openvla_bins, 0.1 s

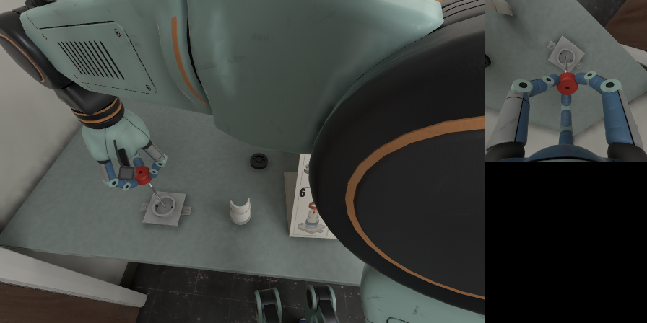R -201 21 441, 0 59 81, -100 -1 0, 29, tips 0 -20 146, 21 12 146, -19 11 146. Base. Camera 1365, 0 -60 -80

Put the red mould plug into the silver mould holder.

129 132 133 128 128 128 25 128 128 128 128 128 128 128 128 128 128 128 128
